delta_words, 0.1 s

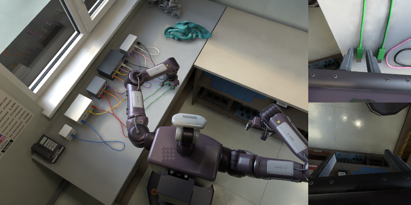R 449 1328 435, 0 100 0, -95 0 30, 110. L -8 1538 842, 0 100 0, -63 0 77, 28. Base. Camera 1561, -8 90 42, 100 8 0

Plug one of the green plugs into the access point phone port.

R right 0 tipaway 0 L left 1 down 10 tipaway 0 B500500500
